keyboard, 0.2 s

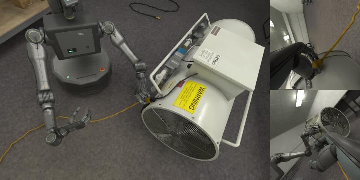R -256 918 407, 19 2 98, 96 -23 -18, 46, tips 18 24 148, 25 87 149, 5 87 149, -15 88 145, -33 90 130. L 187 869 479, 66 48 -57, 65 1 76, 26, tips 22 -32 148, 32 -76 149, 11 -77 148, -12 -51 67, -26 -50 60. Camera 1355, 9 84 54, 99 -11 0

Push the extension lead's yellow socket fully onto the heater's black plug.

L> r1 x16
